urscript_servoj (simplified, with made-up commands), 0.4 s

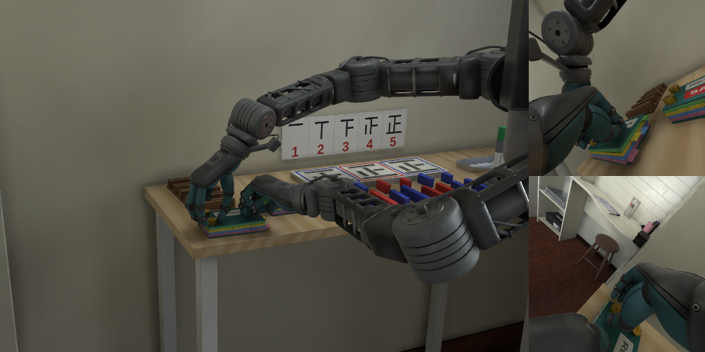R joints 83 31 -93 79 73 -46 20, 669 -80 42, 2 1 -100, 83 55 2, 26, tips 15 27 124, 24 68 125, 7 68 125, -10 40 66. L joints 62 19 -91 94 -19 -46 90, 594 -130 37, 58 -35 -74, -63 38 -67, 0, tips 15 -49 122, 25 -50 126, 7 -51 126, -10 -41 62. Torso joints 204. Base. Camera 578 1203 541, -1 -95 -30, -100 1 2
right: servoj([1.4501, 0.5472, -1.6151, 1.3797, 1.2743, -0.8076, 0.3494])
right: rq_move(185)
right: set_thumb([0.015, 0.027, 0.124])
right: set_index([0.024, 0.068, 0.125])
right: set_middle([0.007, 0.068, 0.125])
right: set_ring([-0.010, 0.040, 0.066])
left: servoj([1.0864, 0.3291, -1.5842, 1.6471, -0.3365, -0.7990, 1.5683])
left: rq_move(255)
left: set_thumb([0.015, -0.049, 0.122])
left: set_index([0.025, -0.050, 0.126])
left: set_middle([0.007, -0.051, 0.126])
left: set_ring([-0.010, -0.041, 0.062])
set_torso([0.204])
set_base([0.000, 0.000, 0.0000])

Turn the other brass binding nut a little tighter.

right: servoj([1.4511, 0.5491, -1.6199, 1.3909, 1.2452, -0.8202, 0.4067])
right: rq_move(207)
right: set_thumb([0.015, 0.030, 0.124])
right: set_index([0.024, 0.063, 0.125])
right: set_middle([0.007, 0.063, 0.125])
left: servoj([1.0826, 0.3299, -1.5884, 1.6438, -0.3336, -0.7993, 1.5680])
left: set_index([0.022, -0.043, 0.123])
left: set_middle([0.006, -0.045, 0.124])
set_base([0.000, 0.000, -0.0002])
